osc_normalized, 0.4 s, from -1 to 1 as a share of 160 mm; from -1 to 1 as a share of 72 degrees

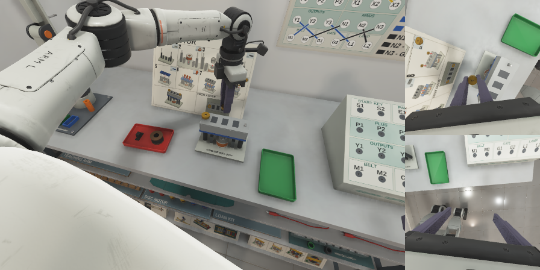R 350 -267 254, 0 0 -100, 0 -100 0, 128. L 599 205 127, 0 0 -100, -72 -70 0, 25. Base. Head 29 49. Camera 138 38 532, 57 32 -76, 49 -87 0

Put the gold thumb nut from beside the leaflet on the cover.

[0.000, 0.000, 0.000, 0.000, 0.000, 0.000, -1.00, -0.060, -0.109, 0.151, 0.003, -0.001, 0.564, 1.00, 0.000, 0.000, 0.000, 0.000, 0.000]
